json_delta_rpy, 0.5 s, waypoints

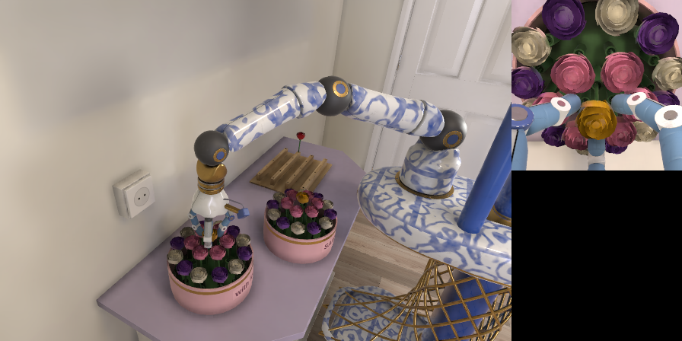R 490 476 161, 7 1 -100, 46 88 4, 36, tips 0 -26 147, 22 13 147, -23 13 146. Base. Camera 90 952 725, 43 -74 -52, -86 -51 3

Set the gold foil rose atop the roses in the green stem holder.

{"arm": {"position": {"x": 0.0, "y": 0.0, "z": 33.0}, "grip": 0.31, "thumb": {"thumb_x": 0.0, "thumb_y": -3.5, "thumb_z": -0.1}, "index": {"index_x": 4.1, "index_y": 2.6, "index_z": 0.0}, "middle": {"middle_x": -2.9, "middle_y": 1.7, "middle_z": 0.0}}, "base": {"forward": 0.0, "left": 0.1, "turn_left": 0.0}}
